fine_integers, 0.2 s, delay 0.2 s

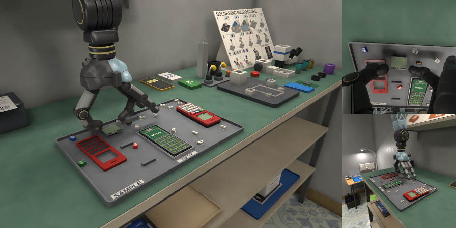R 575 -335 34, 0 0 -100, -36 -93 0, 46, tips 0 -36 159, 30 120 161, 0 33 160, -30 124 157. Camera 170 102 345, 41 -80 -44, -89 -46 0
57515,-33463,3387,30855,-5745,-38,4606,0,-3633,15864,3034,12039,16088,0,3303,15997,-3034,12408,15722

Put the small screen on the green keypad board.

57640,-33431,2580,30863,-5746,42,4453,0,-3589,15905,3034,12227,15935,0,3231,15967,-3034,12001,16019
